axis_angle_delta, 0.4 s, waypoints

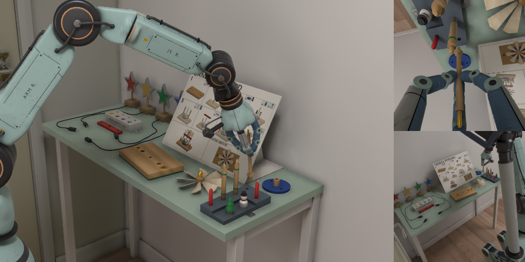R 557 -275 139, 39 -9 -91, 64 74 20, 5, tips 0 -11 147, 9 5 147, -8 4 146. Base. Camera -440 -1146 724, 63 68 -38, 74 -67 2

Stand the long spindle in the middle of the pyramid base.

position: -3.6 15.0 0.5; rotation: 0.26 0.53 0.81 4.9; gripper: 0.0; thumb: 0.0 0.9 -0.4; index: -1.1 -0.9 -0.8; middle: 1.1 -0.6 -0.6
